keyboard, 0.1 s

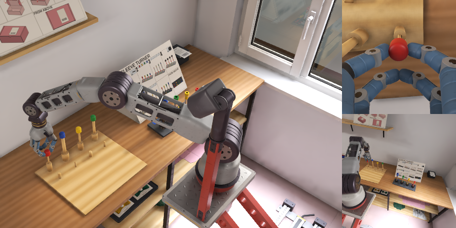R -472 1296 1225, 0 100 0, -70 0 -71, 18, tips 18 -17 146, 18 17 146, -18 6 142, -18 -6 142. Base. Camera 1425, 4 65 76, 100 -6 0

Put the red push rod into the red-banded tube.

> r4 x15
